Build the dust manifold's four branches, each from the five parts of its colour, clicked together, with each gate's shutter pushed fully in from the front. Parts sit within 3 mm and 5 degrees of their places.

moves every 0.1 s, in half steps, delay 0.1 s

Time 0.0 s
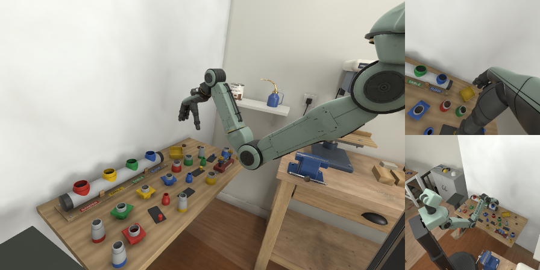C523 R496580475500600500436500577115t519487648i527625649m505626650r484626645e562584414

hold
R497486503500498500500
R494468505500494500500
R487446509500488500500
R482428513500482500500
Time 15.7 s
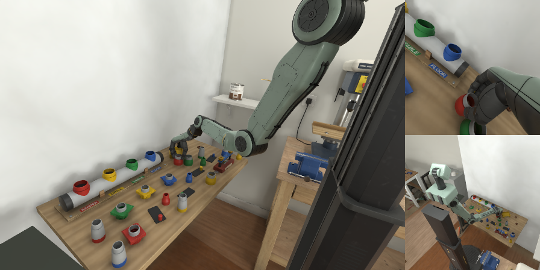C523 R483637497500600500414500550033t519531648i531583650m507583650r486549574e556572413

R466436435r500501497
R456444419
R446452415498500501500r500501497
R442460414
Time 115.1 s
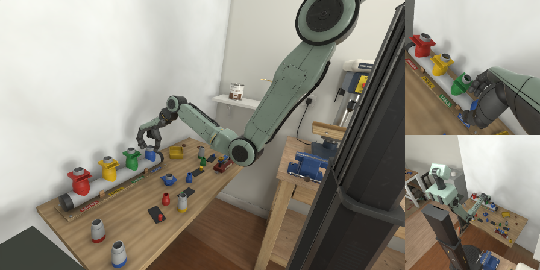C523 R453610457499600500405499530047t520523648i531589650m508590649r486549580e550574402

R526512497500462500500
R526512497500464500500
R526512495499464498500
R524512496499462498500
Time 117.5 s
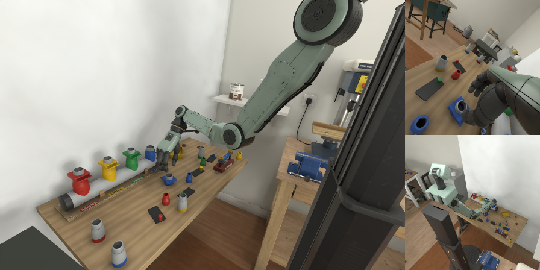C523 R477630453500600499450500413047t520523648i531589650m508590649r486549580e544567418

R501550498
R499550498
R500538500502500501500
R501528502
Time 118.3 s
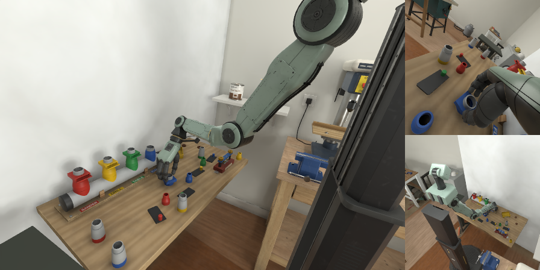C523 R477643452500600500450500413047t520523648i531589650m508590649r486549580e543567419

hold
R500502500t500502500i500497500m500498500
R500504500t500504500i500496500m500496500
Ri500496500
Rt500503500i500495500m500496500
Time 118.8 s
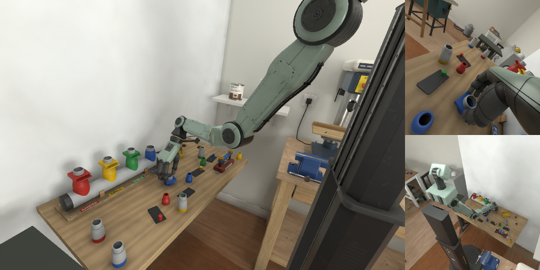C523 R477643452500600500450500413042t520526648i531587650m508587649r486549580e543567419

Rt500503501i500495500m500496501
Ri500495500m500496501
Rt500499500i500495500m500496500
Ri500495500m500495500
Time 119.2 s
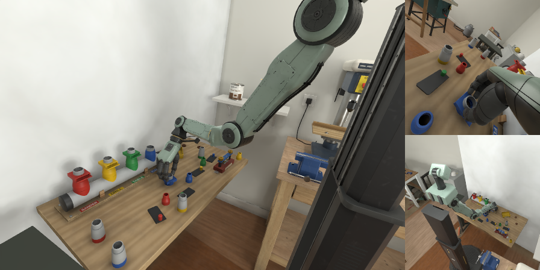C523 R477643452500600500450500413035t520528649i531582650m508582650r486549580e543567419

Ri500495500m500495500
Ri499494500m500495500
Ri499494500m500495500
R501500502i500493500m500494500
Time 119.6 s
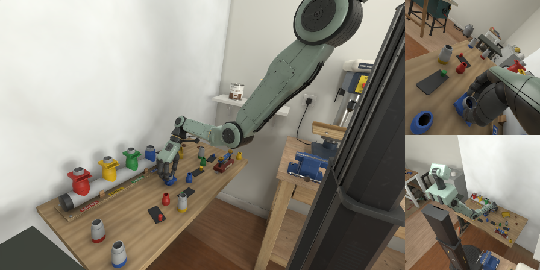C523 R477643452500600500450500413032t520526649i531578651m508576650r486549580e543567419

R501486502500504500500i500492499m500500499
R499468502500510500500i500493499m500501499
R499460502500522500500t500507499i499497499m500496499
R497462503500534500500t501518496i498493497m500490497r500500497
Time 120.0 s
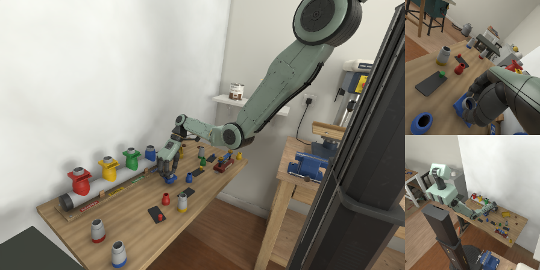C523 R476638453500600500445500417030t519524649i531572650m508575650r486549580e546568417

R493466506500538500500t503528493i498488495m499487495r500500496
R491468506500536500500t503530492i498486495m499486494
R490470509500536500500r500500497
R488472509500538500500i497486495r500500497
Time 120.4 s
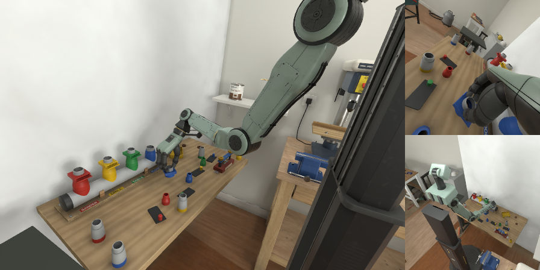C523 R475630454500600500424500435026t519527648i531572650m508572650r486549576e551571412

R489474511500538500500t503529492r500500497
R490474511500538500500r500501497
R488474509500538500500r500501497
R488476509500536500500
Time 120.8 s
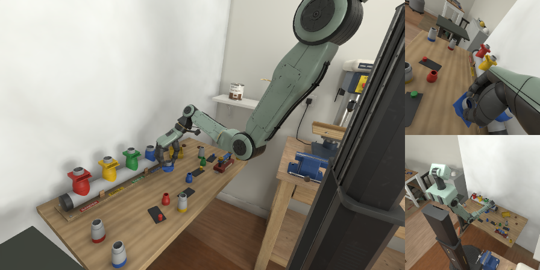C523 R473624457500600500408500461026t520527648i531572650m508572650r486549572e554573408

R487476512502536499500r500501497
R489478511502538501500
R489478511501538502500
R489478511500536500500r500501499
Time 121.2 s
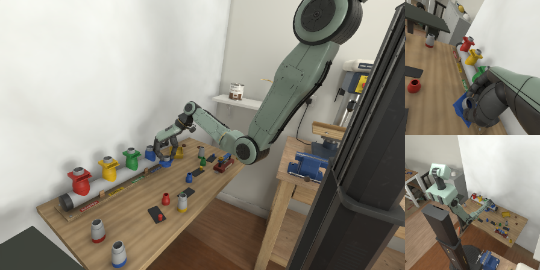C523 R470619459500600500401500489026t520527648i531572650m508572650r486550569e556575404

R487480512500536500500
R485480512500538500500
R487478512500538500500
R487478512502536499500
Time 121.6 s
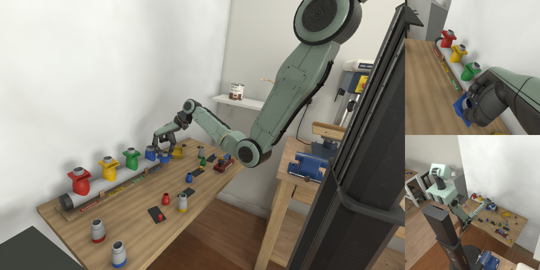C523 R467615462500600499402500518026t520527648i531572650m508572650r486551568e556575402

R487480512502536499500
R487482512500538500500
R485482514501538502500
R485480514501538502500
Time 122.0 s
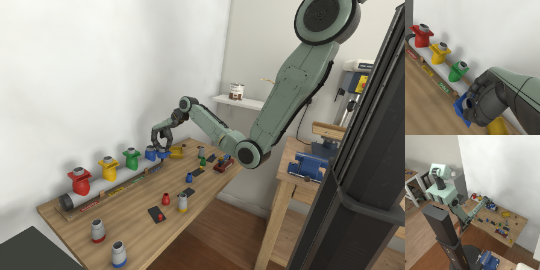C523 R464610465500600499411500545026t520527648i531572650m508572650r486551568e555575401

R485480514500538500500
R483482513502536499500
R483484513502536499500
R485484514500538500500
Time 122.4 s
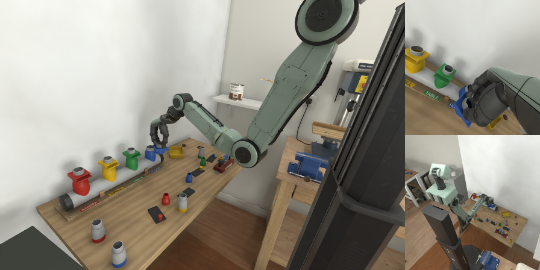C523 R460606468500600500427500569026t520527648i531572650m508572650r486551568e551574401

R484484517500538500500
R482484517499536498500
R481484515499536498500
R482486517502538499500
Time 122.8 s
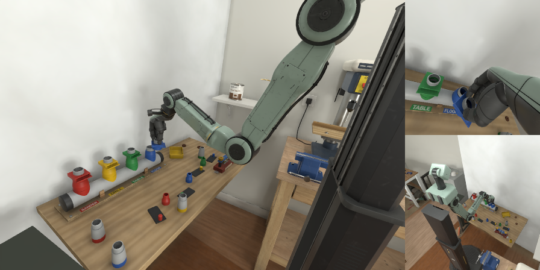C523 R457603472500600499450501587026t520527648i531572650m508572650r486551568e543571403

R480488518502538499500
R478488518500536500500
R478492520500536500500
R477496523500538500500
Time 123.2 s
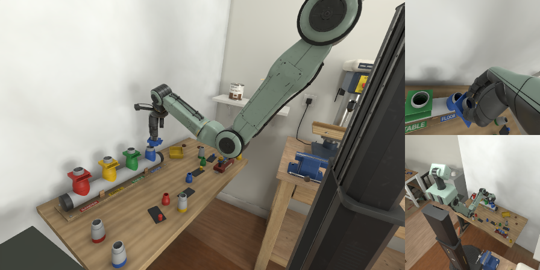C523 R452600476500600500477500597026t520527648i531572650m508572650r486551568e534567407

R477504521500538500500
R478512520500536500500
R485518514502532499500
R492522508502528499500m499486493
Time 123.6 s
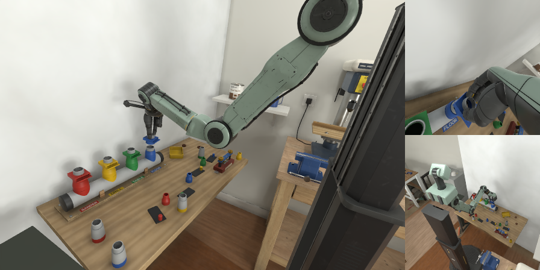C523 R447602481500600500505500600026t520527648i531572650m508572650r486551568e524560410

R497520503500522500500
R499514502500516500500
hold
hold
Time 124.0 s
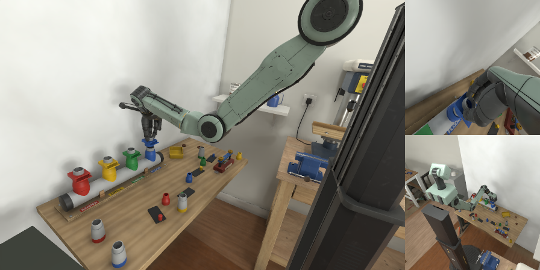C523 R447606481500600500520500598026t520527648i531572650m508572649r486551568e520558411

hold
hold
R499504504498506492500
R498508509499512488500
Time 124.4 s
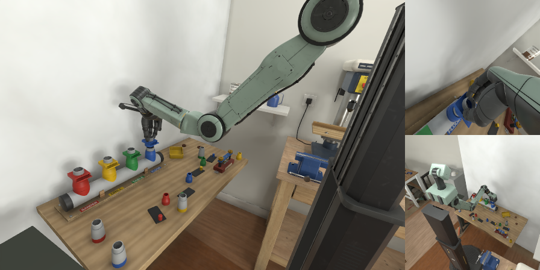C523 R447606482502600500522500597026t520527648i531572650m508572649r486551568e519557412

R498510507500510492500
R499512502
R500512500
R501512498
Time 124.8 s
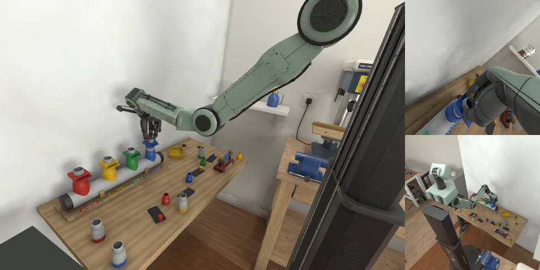C523 R446609483506600499527499596026t520527648i531572650m508572649r486551568e516554413

R501516498
R500522500
R500526500499500498500
R502526499
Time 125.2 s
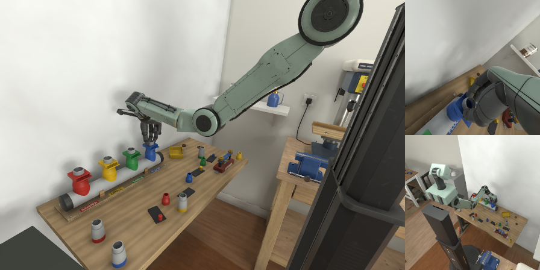C523 R446613483506600500527499596026t519527648i531571650m508572649r486551568e515554413

R503534497i498487496
R505544497
R505546497i498486495m499487495
R503542497497498495500
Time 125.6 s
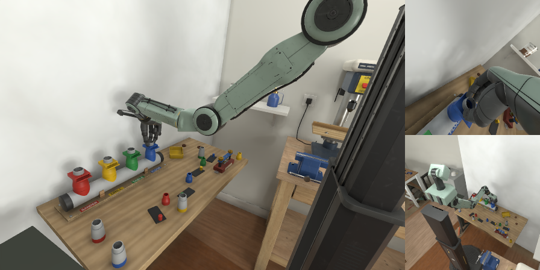C523 R447613483505600500527499596026t519526648i531571650m508571649r486551568e515553413

R501530498
R501518498499500496500
R501508498
R500502500
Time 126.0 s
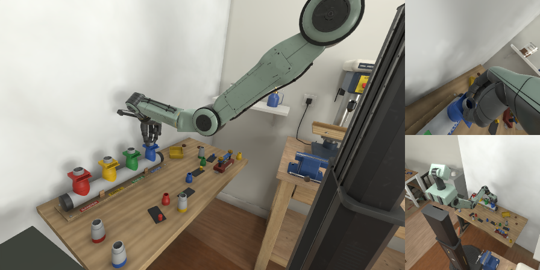C523 R447613483506600500527499596025t519526648i532570650m507571649r486551568e516554413

R500498500
R500496500
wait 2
R500498500t501515497i498493498m500493497
R500500500t500499500i500499500m500499500
Ri500501500m500501500
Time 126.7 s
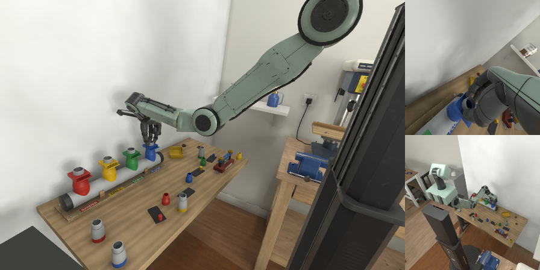C523 R447613483507600499527499596028t519524649i532571650m508572650r486551568e516554413

hold
Rt500501500i500501500m500501500
Rt500500499i500501500m500501500
R500496500t500496500i500505500m500505500r500500501
R500488500t501494500i500514500m500514500r500498505
R499468498i499515500m500514500r500499506
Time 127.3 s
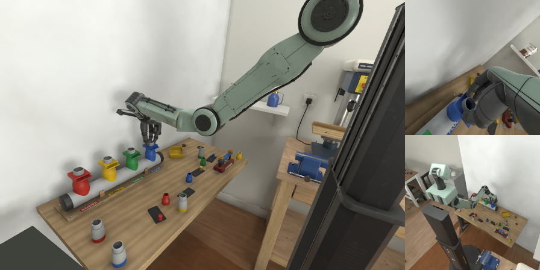C523 R447612483507600499526499596039t519520648i532578650m508579650r486551570e516554413

R502452493500498500500t500499500i499510500r500499507
R512450466500496500500t500502500m501503500r500499506
R524458436500494500500t500503500r500499505
R531476415501492502500t500503500r500499503
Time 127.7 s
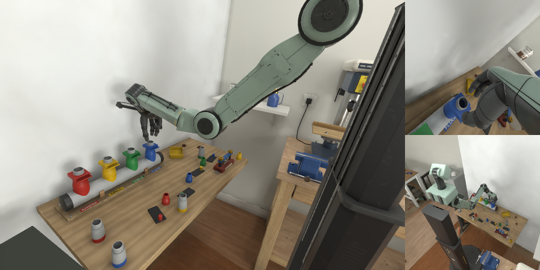C523 R449601475506600500524499597049t520520648i531588650m508589650r486549578e520558409

R535494404501490502500t500503500
R537510399498490501500t500503500
R536518401498490501500
R535524404498490501500
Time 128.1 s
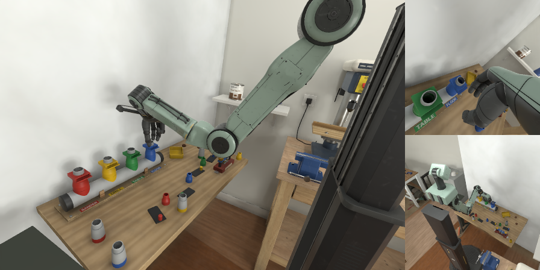C523 R456602454504600501516499599046t520524648i531588650m508589650r486548579e532568397

R536526403498490501500
R536530401498490501500
R535534404498488501500
R535538406498488501500
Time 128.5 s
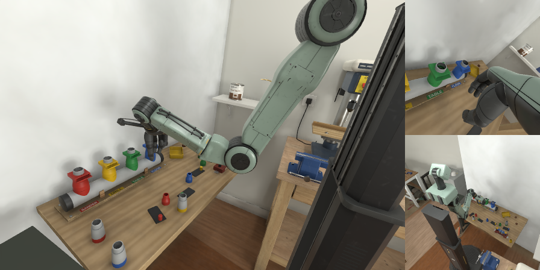C523 R464608433502600501508499600046t520524648i531588650m508589650r486548579e546574388

R535542406498490501500
R534544408498490501500
R532548411498490501500
R533552413498490501500
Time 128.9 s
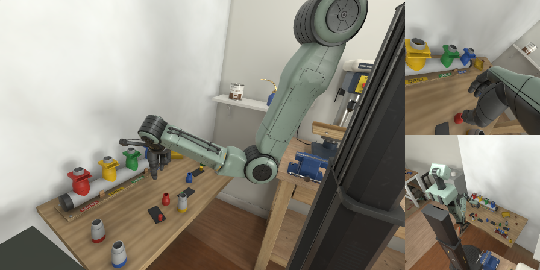C523 R471617413501600501500499600045t520524648i531588650m508589650r486548579e559577383

R531556415498490501500
R526558427498490501500
R521558441498492501500
R514552461498496501500
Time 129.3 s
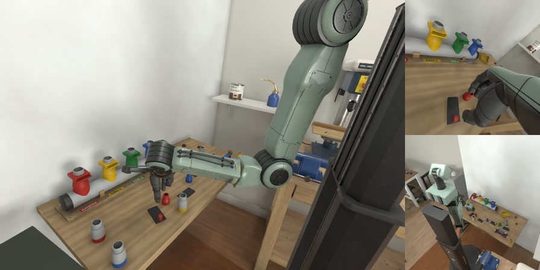C523 R477629397501600501493499600045t520524648i531588650m508589650r486548579e567578382

R507540480496496501500
R504524493
hold
hold
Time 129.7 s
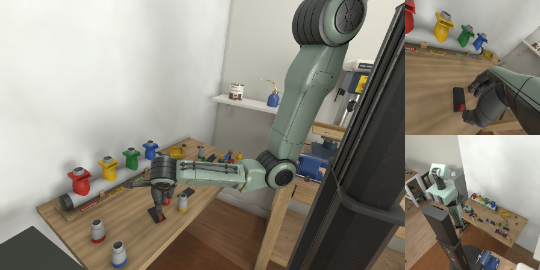C523 R478635394500600500491500600045t520524648i531588650m508589650r486548579e569578382

hold
R498526501i500498500m500499500
R499550502t500504500i500495500m500495500
R501550502t500507500i500494500
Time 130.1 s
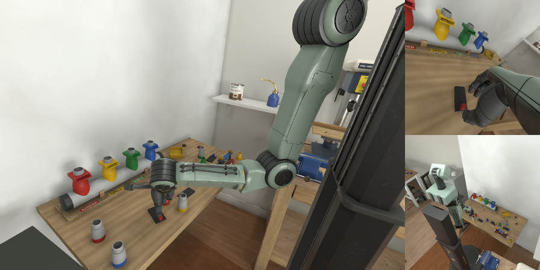C523 R478641394501600500491501600043t520525648i531586650m508587650r486548579e569578382

R500540500t500504500i500494500m500495500
R500530500501500502500t500503500i500495500m500495500
R502520499t500503500
hold
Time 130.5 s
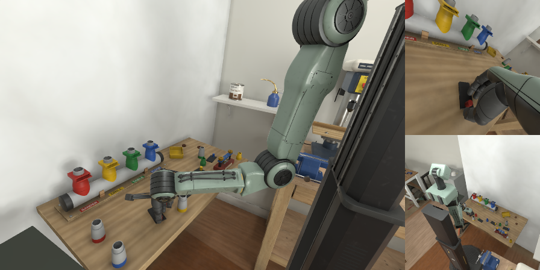C523 R478648394500600500491500600031t520530649i531579650m508580650r486548579e568578382

R500502500t500501500i500498500m500499500
Rt500509498i499495498m499494498r500500498
Rt499502500i500501500m500499500r500500501
Rt499499500i500499500m500499500r500500501
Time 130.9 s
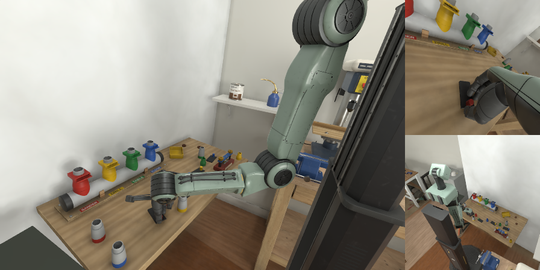C523 R478648394500600500491500600021t520536648i530576649m508576649r486548579e568578382

R500502500t500500501i500498501m500498501
R500506500t500503500i500496500m500496500
Rt500504500i500495500m500496500
Rt500504500i500495500m500495500
